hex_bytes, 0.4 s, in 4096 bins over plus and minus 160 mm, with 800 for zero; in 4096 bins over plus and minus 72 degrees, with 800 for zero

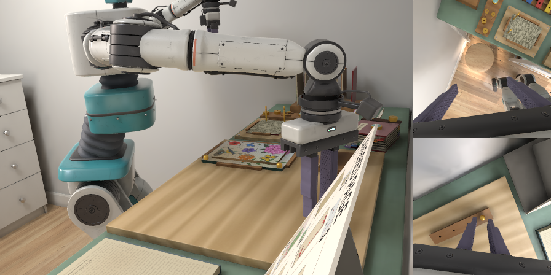R 172 334 612, -1 100 1, -87 -1 -49, 27. L 19 149 1540, 0 100 0, 9 0 -100, 128. Base. Camera 1203, -2 30 96, 100 7 0

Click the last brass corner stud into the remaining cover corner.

83A80284F7FE80081DC92800800800800800800000800800800
